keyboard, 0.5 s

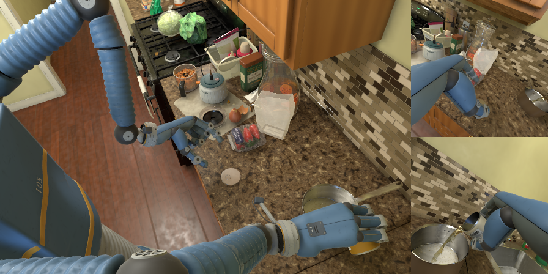R 316 841 342, 66 74 16, 75 -66 -1, 72, tips 27 24 198, 37 121 200, 7 122 199, -22 120 193. L -95 846 669, 69 62 -37, -47 0 -88, 66, tips 26 -12 198, 27 -138 200, 11 -70 120, -18 -64 106. Camera 1914, -10 75 65, 99 13 0

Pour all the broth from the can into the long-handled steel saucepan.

R> a3 r3 w10 k13 l5 x15
